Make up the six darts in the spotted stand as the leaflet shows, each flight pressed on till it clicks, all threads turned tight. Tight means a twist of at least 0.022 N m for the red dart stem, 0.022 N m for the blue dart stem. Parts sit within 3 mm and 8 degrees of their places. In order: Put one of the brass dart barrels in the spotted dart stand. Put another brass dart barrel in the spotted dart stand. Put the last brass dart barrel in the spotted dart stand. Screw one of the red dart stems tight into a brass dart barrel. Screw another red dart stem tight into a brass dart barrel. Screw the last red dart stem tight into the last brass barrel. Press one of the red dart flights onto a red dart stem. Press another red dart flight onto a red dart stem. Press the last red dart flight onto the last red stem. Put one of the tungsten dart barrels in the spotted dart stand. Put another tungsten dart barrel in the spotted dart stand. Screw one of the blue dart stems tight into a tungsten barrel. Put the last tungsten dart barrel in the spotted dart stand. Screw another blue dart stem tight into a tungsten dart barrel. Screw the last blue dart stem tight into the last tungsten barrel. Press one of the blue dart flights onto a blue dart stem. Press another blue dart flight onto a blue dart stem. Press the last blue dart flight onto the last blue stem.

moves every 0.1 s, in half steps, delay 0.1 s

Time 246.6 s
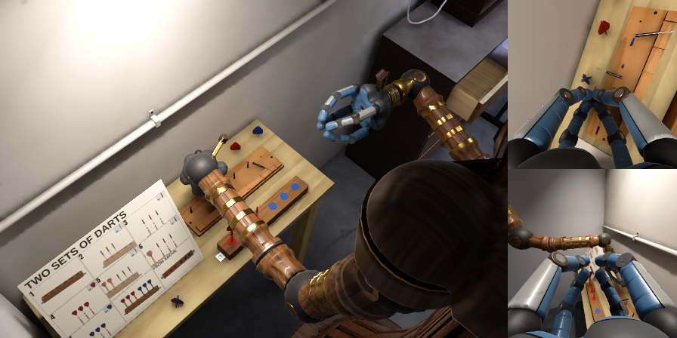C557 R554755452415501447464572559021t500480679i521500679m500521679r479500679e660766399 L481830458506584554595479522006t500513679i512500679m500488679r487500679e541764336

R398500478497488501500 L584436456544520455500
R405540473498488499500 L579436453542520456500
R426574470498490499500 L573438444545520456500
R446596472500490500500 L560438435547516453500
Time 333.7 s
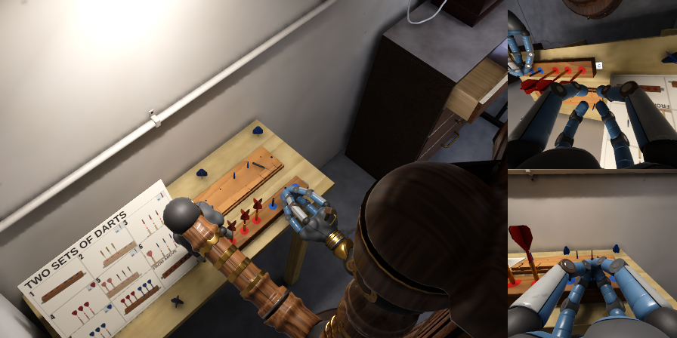C557 R537838446433495574548573549000t500491679i511500679m501511679r489501679e656766394 L481820402516595528490530405028t500524678i524500679m500476679r476500679e549767315

hold
Ri481500488
Rt500508495i487500491m499488492r513499492
Rt500499498i497500496m499498497r503499497
Rt500493500i505500499m499505500r495499500
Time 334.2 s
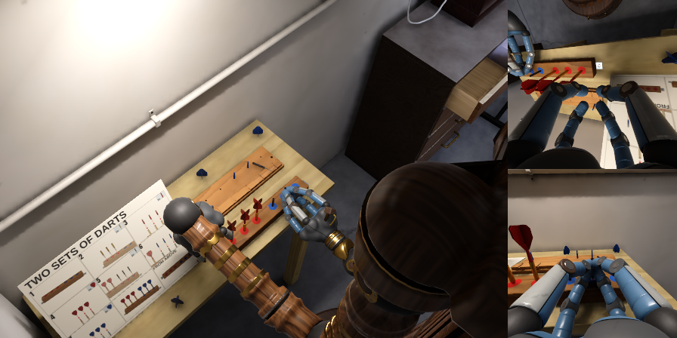C557 R537838446433495574549573549000t500491679i511500679m501511678r489501679e656766394 L482820402516595528490530405028t500524678i524500679m500476679r476500679e549767316

Rt500493500m499505501r494499500
Ri504501501m499506502r494500501
Rm499506502r494501502
R502500501m499506502r494501502
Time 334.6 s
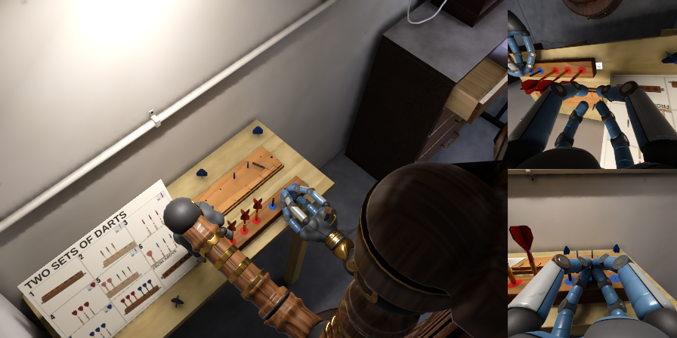C557 R537838446433495574549573549009t500484678i515500679m501513678r487499677e656766393 L482820402516595529490530405028t500524678i524500679m500476679r476500679e549767316

R502498501m499507502r493501502
R502498501m498507503r493502503
hold
hold
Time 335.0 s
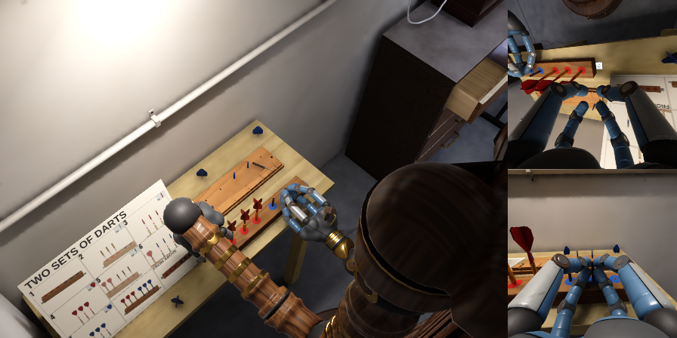C557 R537838446433495574549573548013t500484678i516500679m500516678r484499678e657766393 L482820402516595529490530405028t500524678i524500679m500476679r476500679e549767316

hold
R511498491 L505492511501508503500t500496500i494500500m500505500r505500500
R521494483499502504500r496502502 L510482524500520507500
R530486482490506515500m499502501r499501501 L517466546500538514500t500496500m500505500r505500500
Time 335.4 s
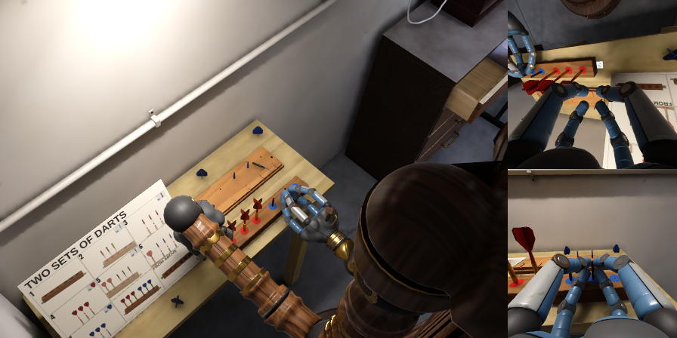C557 R539837444434495575548573548016t500484678i516500679m499520680r480501680e659766393 L482818404516595528483530406022t500521679i520500679m500479679r480500679e549767317

R531476487477510530500m501498499r503499499 L524454568499554519500t500499499i496500498m500503498r503500498
R525472503456518552500m501497499 L532454588500568522500t500495498i492500496m500507496r507500496
R520472516439524570500m501497499r503499499 L536464603500576524500t500500501i498500499m500501500r501500500
R515472525435528579500 L536478610498578523500t500497499i495500498m500504499r504500499
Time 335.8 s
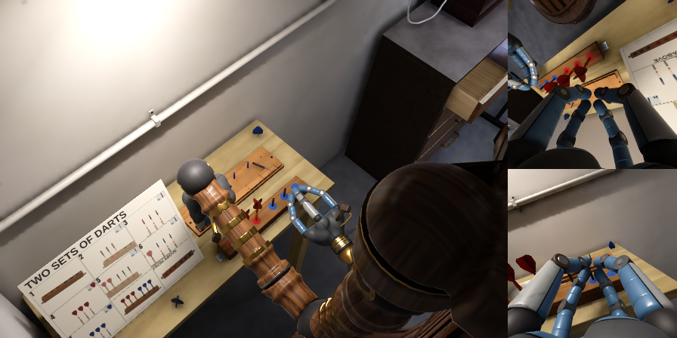C557 R545832445445497583520597516014t500484678i516500679m500518679r483500679e662765391 L488809422512597521436524427013t500517678i514500677m500484677r485500677e545766330

R513470526437530583500 L537492611498578520500t500495497i492500496m500508496r509500496
R513470526441534585500 L537496611499578519500t500500501i504500502m500498502r498500502
R515470525444536585500 L537498611499578519500t500500501i501500501m500499501r499500501
R515468525446538584500 L538502609497578518500t500497499i496500498m500504498r504500498
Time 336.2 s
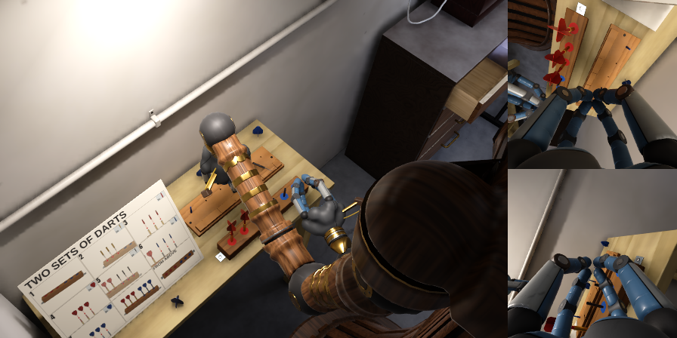C557 R549826451465509593456586475014t500484678i516500679m500517679r483500679e662765389 L496809447508599513403511477012t500516678i514500677m500485677r486500677e541761349

R515470527448540586500 L538510607496580517500t500501501i504500502m500497502r496500502
R514472529451544585500 L534534599497584515500m500496502r495500502e485462582
R511474530455546586500 L530560587496584512500e486460576
R510476531459550584500 L526578571495578511500e485460567
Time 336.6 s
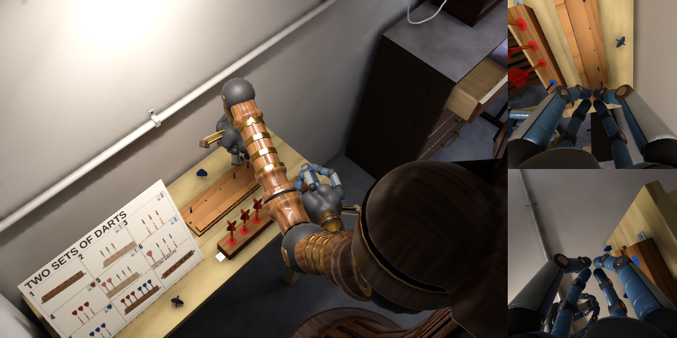C557 R553821458484527595407528476014t500484678i516500679m500517679r484500679e661765387 L504817469504600505408502539015t500517679i517500679m500483679r483500679e537752368

R510478531462554583500 L519580557496570509500
R510482534463558581500 L513572541498556506500
R509484536464562580500 L511556527499540504500
R508486537468566578500 L506540512502522501500
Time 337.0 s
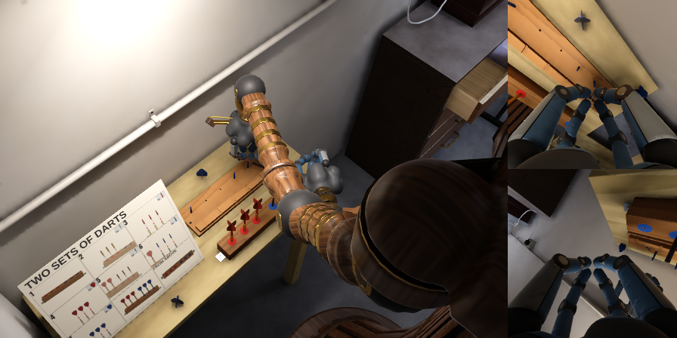C557 R555818466500549587409465520014t500484678i516500679m500517679r484500679e656765386 L507832479500600499434500575015t500517679i518500679m500482679r482500679e534743381

R507490539469570576500 L503526499
R505492542471574573500 L501512496
R505492542474578569500
R505494542476580566500
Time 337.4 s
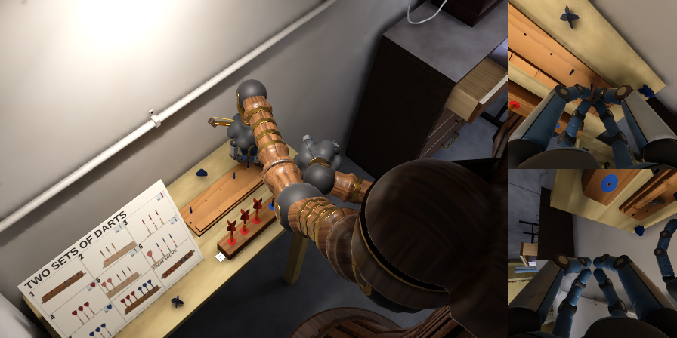C557 R557817475512569571466436568013t500484678i516500679m500517679r483500679e647767389 L507836480500600500436500577015t500517679i518500679m500482679r482500679e534743381

R504496544476582563500
R506496543475586561500
R505496542476588556500
R498498535472590551500
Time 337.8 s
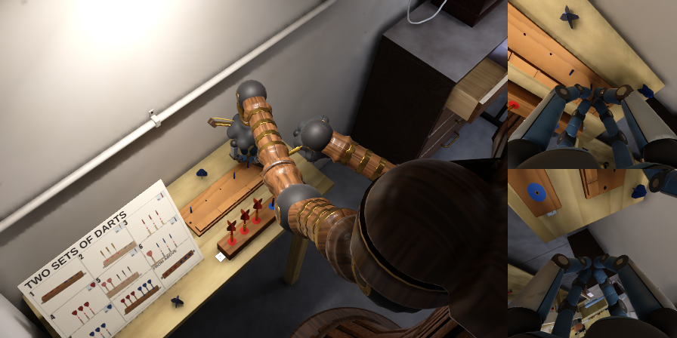C557 R558818484514586548544451575013t500484678i516500679m500517679r484500679e638767397 L507836480500600500436500577015t500517679i518500679m500482679r482500679e534743381

R490500525470592547500
R481502514467592540500
R475506505466586535500
R474506499469574527500
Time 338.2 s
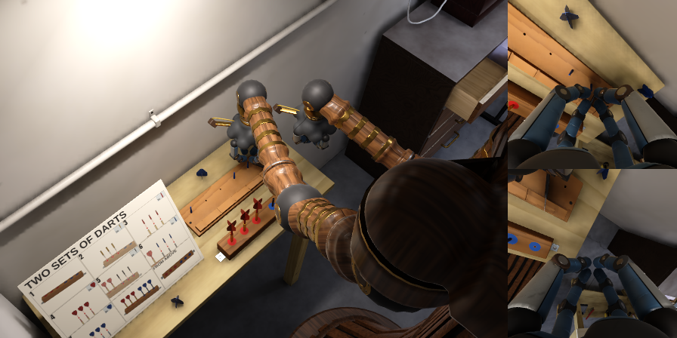C557 R554819487507598518594487532013t500484678i516500679m500517679r484500679e630766409 L507836480500600500436500577015t500517679i518500679m500482679r482500679e534743381

R478506497472558519500
R483504496479540512500
R491502496488524506500
R496500495495510504500
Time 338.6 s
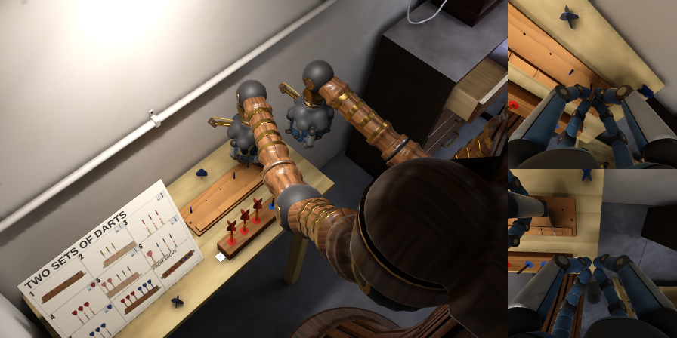C557 R550821486501600502600499501013t500484678i516500679m500517679r484500679e626765415 L508836480500600500436500577015t500517679i518500679m500482679r482500679e534743381

hold
hold
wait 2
R501498496 L498498496
L497496493
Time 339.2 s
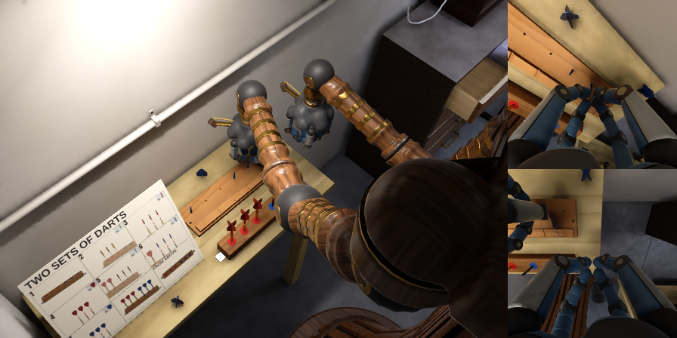C557 R550821486499600501600501500013t500484678i516500679m500517679r484500679e626765415 L508836480500600500436500577015t500517679i518500679m500482679r482500679e534743381

L499496494
hold
hold
L502510494
